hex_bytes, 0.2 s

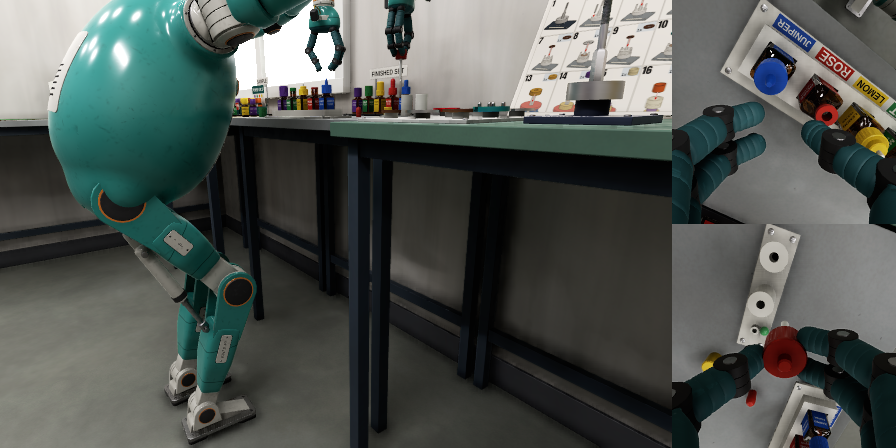R 169 -144 1106, 0 100 0, -55 0 -84, 18, tips 0 -19 145, 12 16 146, -12 15 146. L -28 -121 1208, 0 100 0, -93 0 38, 23, tips 0 20 145, 12 -21 147, -12 -19 146. Base. Camera 883, 0 28 96, 100 2 0

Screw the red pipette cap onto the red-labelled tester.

6C080F7F78058006BFFB08008008008008008008008008005D18D17E47F7814647E578007D17F880082B7F98008197F2800800800
